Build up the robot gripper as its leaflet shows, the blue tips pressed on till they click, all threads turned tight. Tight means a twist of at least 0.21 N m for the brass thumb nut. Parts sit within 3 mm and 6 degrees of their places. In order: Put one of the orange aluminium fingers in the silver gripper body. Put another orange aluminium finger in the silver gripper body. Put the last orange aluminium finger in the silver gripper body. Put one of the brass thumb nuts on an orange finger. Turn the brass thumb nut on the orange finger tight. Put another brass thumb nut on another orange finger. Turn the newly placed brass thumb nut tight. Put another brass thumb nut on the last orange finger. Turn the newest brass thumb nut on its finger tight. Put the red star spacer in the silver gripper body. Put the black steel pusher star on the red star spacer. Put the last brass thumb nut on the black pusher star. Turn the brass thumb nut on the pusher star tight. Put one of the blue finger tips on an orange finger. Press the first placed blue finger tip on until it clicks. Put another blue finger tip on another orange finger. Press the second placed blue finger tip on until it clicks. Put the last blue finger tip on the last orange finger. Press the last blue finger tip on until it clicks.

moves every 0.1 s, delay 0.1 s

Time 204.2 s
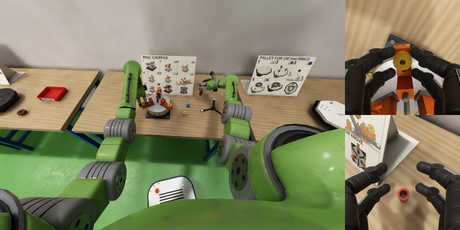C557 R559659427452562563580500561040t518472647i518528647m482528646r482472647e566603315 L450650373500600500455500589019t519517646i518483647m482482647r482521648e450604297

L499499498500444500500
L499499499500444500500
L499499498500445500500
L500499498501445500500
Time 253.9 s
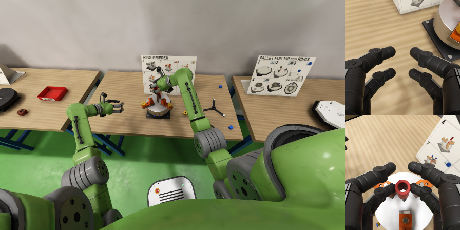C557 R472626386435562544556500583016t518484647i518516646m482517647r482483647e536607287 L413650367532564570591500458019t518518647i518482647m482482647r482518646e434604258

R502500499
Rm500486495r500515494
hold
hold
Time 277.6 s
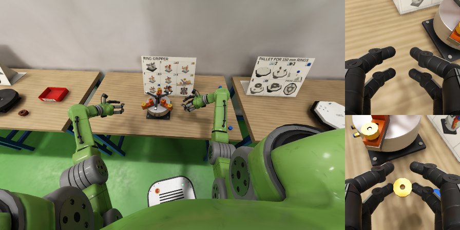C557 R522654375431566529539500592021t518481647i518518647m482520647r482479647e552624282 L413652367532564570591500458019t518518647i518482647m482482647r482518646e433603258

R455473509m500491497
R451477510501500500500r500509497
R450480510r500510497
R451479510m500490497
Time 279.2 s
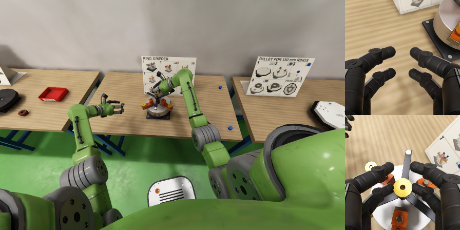C557 R472636386431567530539499592021t518481647i518518647m482520647r482480647e535614295 L413652367532564570591500458019t518518647i518482647m482482647r482518646e434603258

hold
R501499499
R501500499499500500500m500486495r500514495
R500502499r500515495
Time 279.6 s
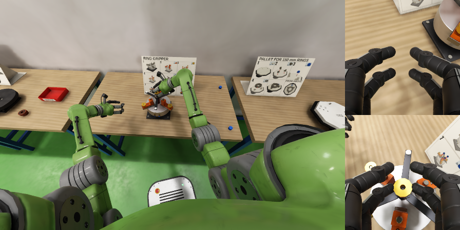C557 R472636386431567530539499592021t518481647i518518647m482520647r482480647e535615295 L413652367532564570591500458019t518518647i518482647m482482647r482518646e434603258

R500504499
R501506499m500485495
R501507499
R501507499
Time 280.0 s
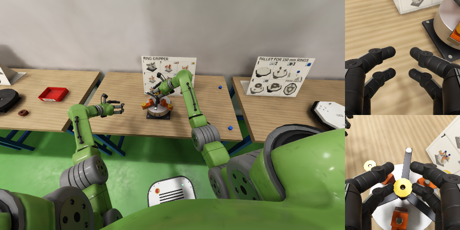C557 R472638386431567529539500592021t518481647i518518647m482520647r482480647e535615296 L413652367532564570591500458019t518518647i518482647m482482647r482518646e434603258

R501504498r500516494
Rm500484495
R500499499
Rr500516494
Rt500496500i500504500m500488495r500512495
Rt500491500i500510500m500494496r500506496
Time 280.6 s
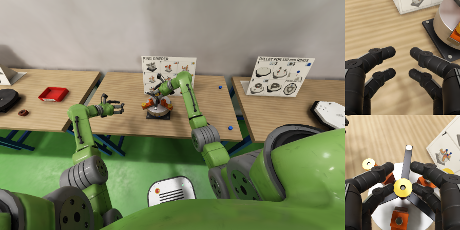C557 R472640386432567529539500592021t518481647i518519647m482520647r482480647e535616295 L413652367532564570591500458019t518518647i518482647m482482647r482518646e434603258

Rt500490500i500511500m500498496r500502496
Rm500499497r500500497
Rm500500498r500499498
Rm500502500r500498500
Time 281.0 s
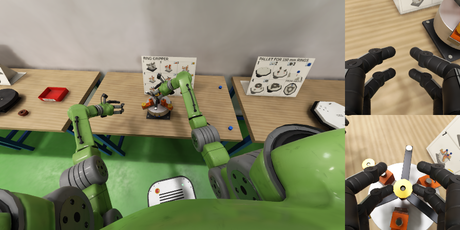C557 R472640386432567529539500592041t518471647i518529647m482521644r482479644e535616295 L413652367532564570591500458019t518518647i518482647m482482647r482518646e434603258

Rm500503500r500496500
Rm500504501r500494502
R501500499m500506502r500493502
Rm500505502r500495502
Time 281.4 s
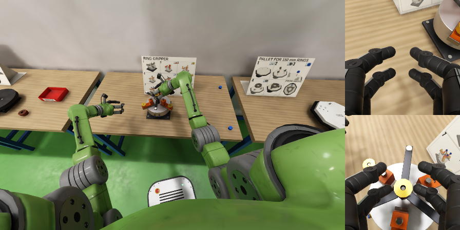C557 R472640386431567529539500592043t518470647i518530647m482524644r482475644e535616295 L413652367532564570591500458019t518518647i518482647m482482647r482518646e434603258

Rm500504501
Rm500502501
hold
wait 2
R501491499499500498500
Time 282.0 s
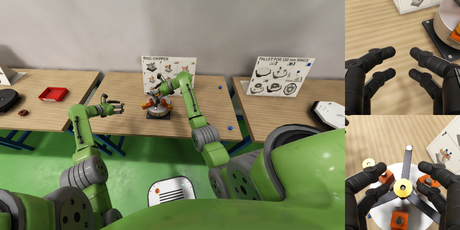C557 R472640386432567529539500592043t518470647i518530647m482530647r482470646e535616295 L413652367532564570591500458019t518518647i518482647m482482647r482518646e434603258

R500483499498500496500t500503500i500497500m500497500r500502500
R500486499497500492500t500509500i500491500m500491500r500508500
R500494499495500487500t500511500i500488500m500488500r500511500
R501497499493500484500t500504499i500494499m500493499r500506499
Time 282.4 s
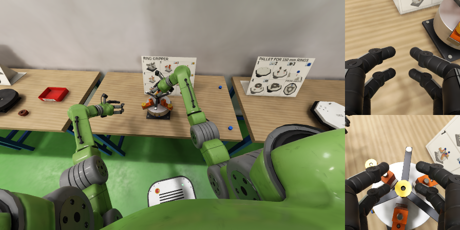C557 R472636386438574526539500592032t518476647i518525647m482525647r482475646e533612298 L413652367532564570591500458019t518518647i518482647m482482647r482518646e434603258

R501497499493500484500t500514495i500479492m500479492r500521493
R501498499493500484500t500502500i500497500m500497500r500503500
R500498499493500484500t500506499i500491498m500491498r500508498
R500498499494500484500t500514494i500482492m500482492r500517492
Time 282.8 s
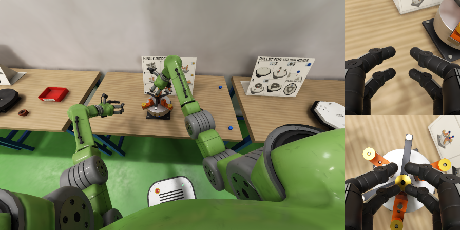C557 R473635386457589518539501592010t518486645i518512644m482512644r482487644e528602304 L413652367532564570591500458019t518518647i518482647m482482647r482518646e434603258

R501498499494500484500t500497501i500505502m500505502r500495502
R501498499493500484500m500511504e480476518 Le499499502
R500498499493500484500
R500498499494500485500
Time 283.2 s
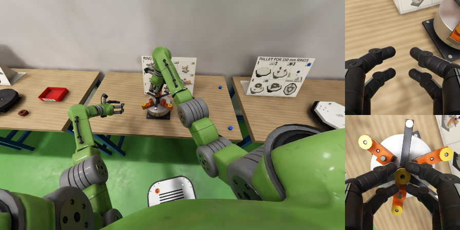C557 R473635386477597509539501592010t518486645i518512645m482512645r482487645e520592311 L413652367532564570591500458019t518518647i518482647m482482647r482518646e434603258

R501498499495500486500
R501499498496500489500
R501499498497500493500
R501499498499500496500
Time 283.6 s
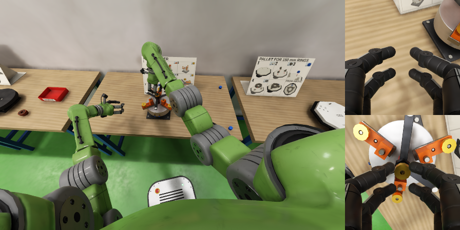C557 R474635385498600500539500592018t518482646i518517646m482517646r482482646e513581316 L413652367532564570591500458019t518518647i518482647m482482647r482518646e434603257

hold
R502499499
hold
hold
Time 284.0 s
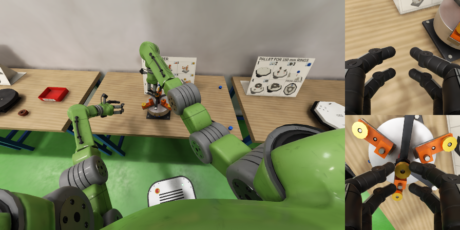C557 R474635385501600500539500592018t518482646i518517646m482517646r482482646e511579317 L413652367532564570591500458019t518518647i518482647m482482647r482518646e434603258

hold
R502499498
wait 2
R502500499
hold
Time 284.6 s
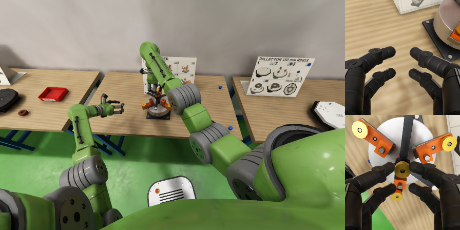C557 R474635385500600500539500592018t518482646i518517646m482517646r482482646e511580317 L413652367532564570591500458019t518518647i518482647m482482647r482518646e434603258

hold
hold
R502499498500496501500
R502499498500477501500
R502499498500457500500
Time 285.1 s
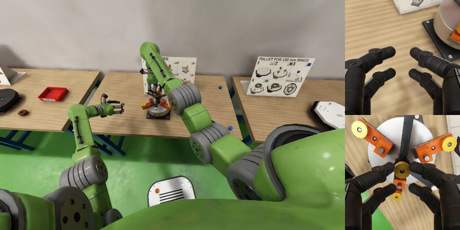C557 R474635385500600500537500593018t518482646i518517646m482517646r482482646e512580317 L413652367532564570591500458019t518518647i518482647m482482647r482518646e434603258

R501499498500447500500
R501499498500445500500
R502500498500445500500
R501500499500445500500
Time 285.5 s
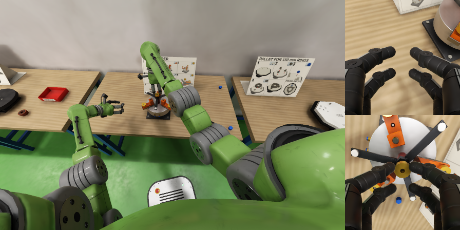C557 R474635385500600500467500594018t518482646i518517646m482517646r482482646e511583317 L413652367532564570591500458019t518518647i518482647m482482647r482518646e434603258

R501499499500445500500
R501499498500445500500
R502499498500445500500
R502499499500445500500
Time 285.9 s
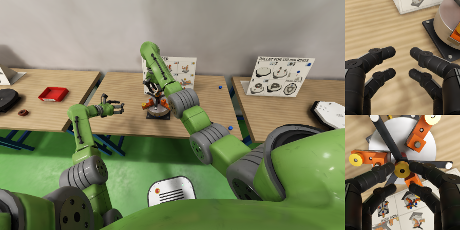C557 R474635385500600500408500540018t518482646i518517646m482517646r482482646e511587318 L413652367532564570591500458019t518518647i518482647m482482647r482518646e434603258

R502499499500445500500
R501499499500445500500
R501499498500445500500
R501499498500445500500
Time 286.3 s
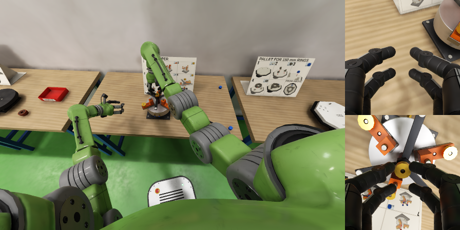C557 R474635385500600500409500459018t518482646i518517646m482517646r482482646e511589319 L413652367532564570591500458019t518518647i518482647m482482647r482518646e434603258

R501500498500445501500
R502499499501445501500
R502499499501445500500
R501499498500445500500
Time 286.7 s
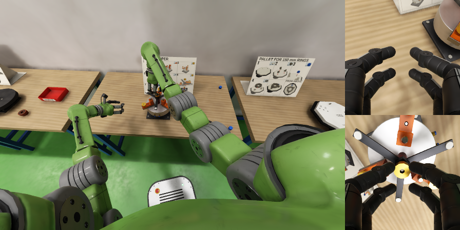C557 R474635385499600500468500405018t518482646i518517646m482517646r482482646e511592319 L413652367532564570591500458019t518518647i518482647m482482647r482518646e434603258

R501499498500445500500
R502499498500445500500
R501499499501445500500
R501500499501448500500
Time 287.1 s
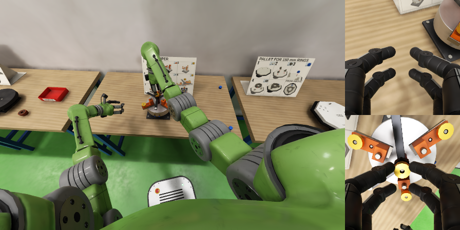C557 R474635385500600499547500412018t518482646i518517646m482517646r482482646e510594320 L413652367532564570591500458019t518518647i518482647m482482647r482518646e434603258

R501507498500468500500
R502513498500489500500t500502500i500498500m500498500r500502500
R502515498t500504500i500495500m500496500r500504500
R502514498t500504500m500496500
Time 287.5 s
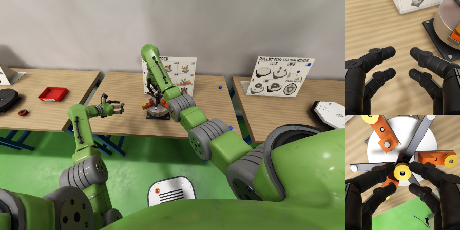C557 R474638385500600500583500445018t518482646i518517646m482517646r482482646e510596320 L413652367532564570591500458019t518518647i518482647m482482647r482518646e434603258

R501508499t500504500i500496500m500496500r500504500
Rt500503499i500495498m500495498r500505498
Rt500511496i500484493m500484493r500516493
Rt500517492i500474487m500475487r500525488
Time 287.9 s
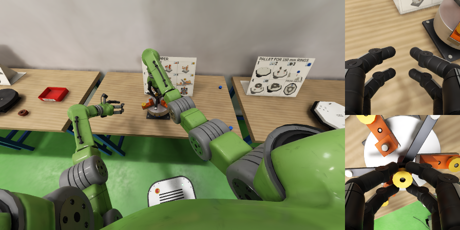C557 R474643385500600500583500445009t518487646i518512647m482513646r482487646e510598319 L413652367532564570591500458019t518518647i518482647m482482647r482518646e434603258

Rt500516492m500476487r500523488
Rt499513494i500481490m500480490r500518491
R501497499500512501500t499505498i500489495m500488495r500512495
R501497499500534501500t499501500i500493497m500492497r500508497
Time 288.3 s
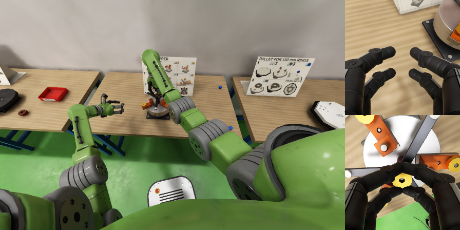C557 R474643385500600500583500445000t520496643i518505644m482506644r482493644e510599319 L413652367532564570591500458019t518518647i518482647m482482647r482518646e434603258

R501497499500549500500t499499501i500496499m500495499r500505499
R501497499500554500500t499498501i500498499m500497499r500503499
R501498499500556500500t499497501i500499500m500499500r500502500
R501498499500556500500t499497501i500501500r500501500
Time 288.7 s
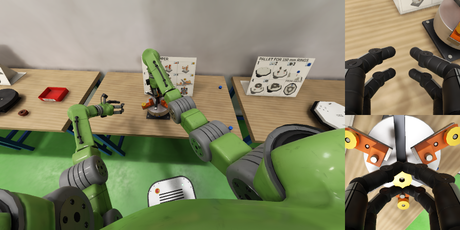C557 R474643385500600500536500407000t520495644i518506645m482507645r482492645e511597319 L413652367532564570591500458019t518518647i518482647m482482647r482518646e434603258

R501498499500555500500t499497501i500501500m500501500r500500501
R501498499500555500500t499497501i500502500r500499500
R502498499500555500500m500501500e500495501
R502498499500555500500t499497501r500499500
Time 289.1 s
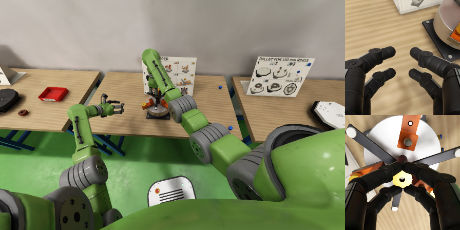C557 R474643385499600500456500410000t520493645i518508645m482509646r482492646e511595318 L413652367532564570591500458019t518518647i518482647m482482647r482518646e434603258

R501498498500555500500i500502501r500498501
R501498498500555500500m500501500
R502498498500554500500t499498501
R502499499499554500500t499500501i500499500m500499500
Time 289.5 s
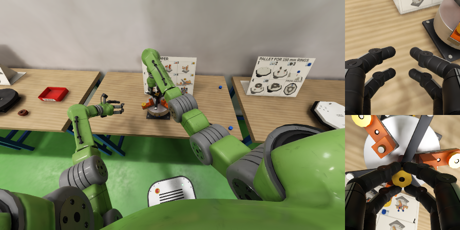C557 R474642385500600500404500472002t519491645i518509646m482510646r482491646e511593318 L413652367532564570591500458019t518518647i518482647m482482647r482518646e434603257

R502499499500555501500e500493502
R502499498500555500500
R502499498500555500500
R501499498500555500500
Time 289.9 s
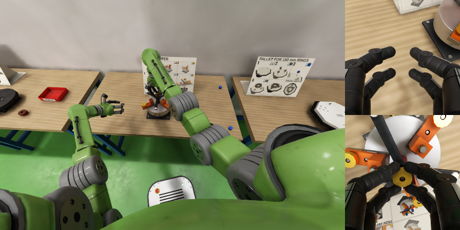C557 R474642385500600500409500541004t519490647i518510646m482511646r482490646e511589317 L413652367532564570591500458019t518518647i518482647m482482647r482518646e434603258

R501499498500555500500e500492501
R501499498500555500500
R502499498500555501500e500497500
R502499498501554500500e500501500
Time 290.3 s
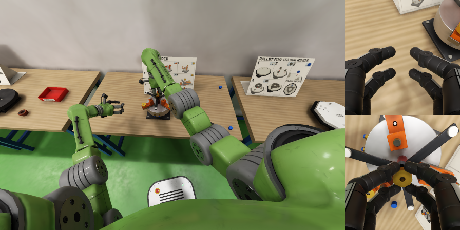C557 R474642385500600500468500595004t519490647i518510647m482511646r482490646e511585317 L413652367532564570591500458019t518518647i518482647m482482647r482518646e434603257

R501499499500554500500e499501501
R501499499500555500500e499499501
R502498498500555500500e500498500
R501498498500555500500e500500500
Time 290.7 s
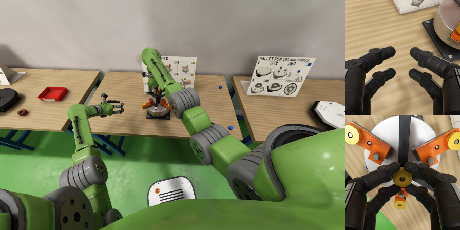C557 R474642385500600500547500588004t519490647i518510647m482511646r482490646e512585317 L413651367532564570591500458019t518518647i518482647m482482647r482518646e434603257

R501499499500555500500e500499501
R502498498500555500500
R502498498500543500500i500499500m500499500e500497501 Le499499502
R501499498500521500500t500501500i500501500m500500499
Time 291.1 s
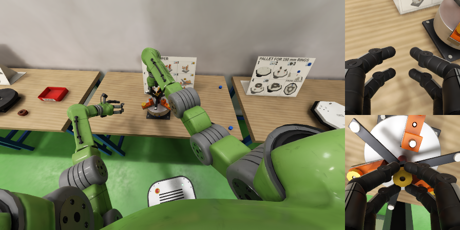C557 R474642385500600500599500515004t519489647i518510647m482511647r482489646e512584317 L413652366532564570591500458019t518518647i518482647m482482647r482518646e434603257

Rt500499500m500501500r500499500
Rt500498500i500502500m500502500r500498500
Rt500497500i500503500m500503500r500497500
Rt500497500i500504500m500504500r500496500
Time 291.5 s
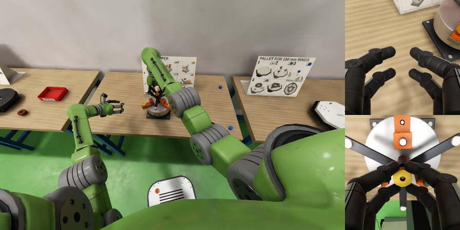C557 R474641385500600499600500497006t519488647i518511647m482512646r482489646e512584317 L413651366532564570591500458019t518518647i518482647m482482647r482518646e434602257

Rt500495500i500507500m500505500r500494500
Ri500507500r500496500
R502499499i500504500
Ri500501500
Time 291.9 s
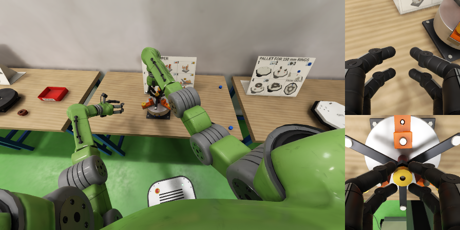C557 R474641385500600499600500497018t519483647i518517647m482517646r482483646e511584317 L413651367532564570591500458019t518518647i518482647m482482647r482518646e434602258

R502499499501495500500i500499500
R501499499501488500500
R501499498500474500500
R501499498500458500500
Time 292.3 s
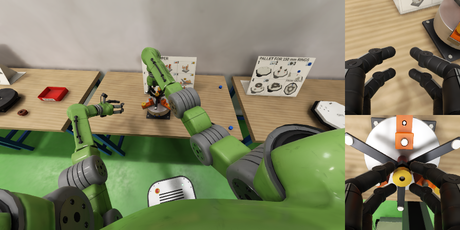C557 R474641385500600500600500505019t519482647i518518647m482518647r482483647e512584317 L413651367532564570591500458019t518518647i518482647m482482647r482518646e434602258

R501499499500448500500
R502500499500445500500
R502499499500444500500e499511503 Le499499502
R502499498500444500500
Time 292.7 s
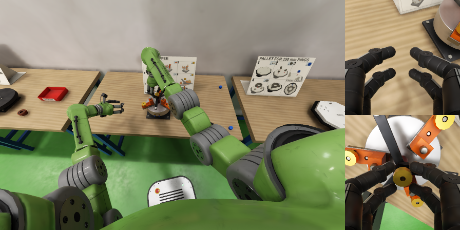C557 R474641385500600500572500569019t519482647i518518647m482518647r482483647e511587317 L413651367532564570591500458019t518518647i518482647m482482647r482518646e434602258

R501499498500444500500
R501500498500444500500
R501499499500444500500
R501499499500444500500
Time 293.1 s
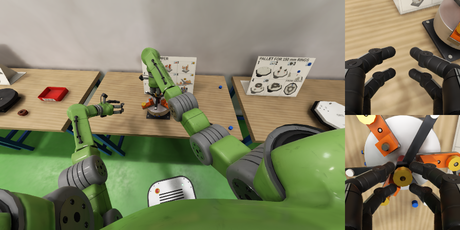C557 R474642385500600500496500600019t519482647i518518647m482518647r482483647e511592318 L413651367532564570591500458019t518518647i518482647m482482647r482518646e434602258

R502499499500444500500
R502500498500445500500
R501499498500445500500e499507503 Le499499502
R501499498500444500500
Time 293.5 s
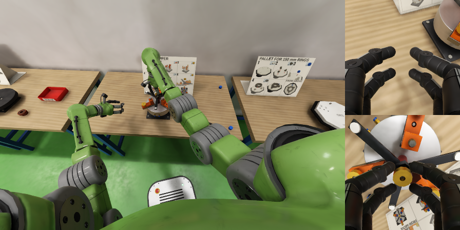C557 R474642385500600500430500572019t519482647i518518647m482518647r482483647e511594318 L413651367532564570591500458019t518518647i518482647m482482647r482518646e434602258

R501499499500444500500
R502500499500444500500
R502499499500444500500
R502499498500444500500
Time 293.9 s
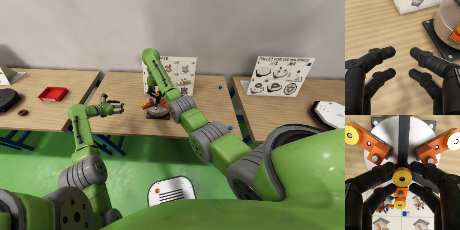C557 R474642385500600500401500486019t519482647i518518647m482518647r482483647e511597319 L413652367532564570591500458019t518518647i518482647m482482647r482518646e434602258

R501498498500445500500
R501499498500445500500
R501499499500444500500
R501499499500444500500
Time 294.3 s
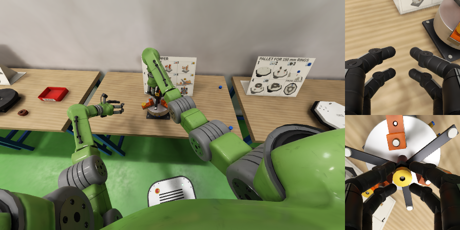C557 R474642385500600500435500424019t519482647i518518647m482518647r482483647e511598319 L413652367532564570591500458019t518518647i518482647m482482647r482518646e434602258

R502499498501444500500
R502499498501444500500
R501499498500444500500
R501498498500444500500
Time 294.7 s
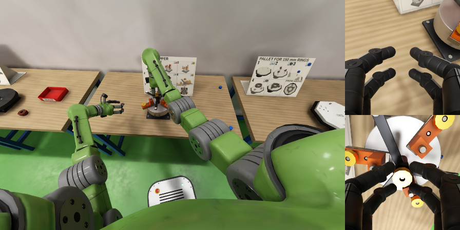C557 R474642385500600500523500403019t519482647i518518647m482518647r482483647e510599319 L413652367532564570591500458019t518518647i518482647m482482647r482518646e434602258

R502499498500452500500t500506500i500495500m500495500r500505500
R502500499500467500500
R501499499500481501500i500495500m500495500r500505500
Rt500504499i500495499m500496499r500504499
